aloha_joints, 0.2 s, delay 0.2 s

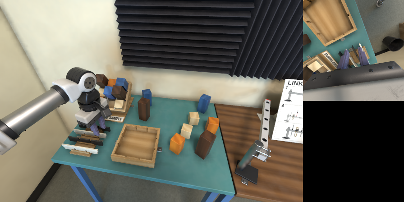R joints -74 98 80 114 78 95 83, 663 119 165, 0 -1 -100, -83 56 -1, 28. Torso joints 589. Base. Camera 254 -15 612, 77 -14 -63, -18 -98 0
[-1.289, 1.711, 1.396, 1.990, 1.362, 1.664, 1.440, 0.25, 0.589, 0.000, 0.000, 0.000]

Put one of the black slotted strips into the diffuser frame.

[-1.264, 1.666, 1.500, 1.728, 1.465, 1.620, 1.490, 0.25, 0.589, 0.000, 0.000, 0.000]
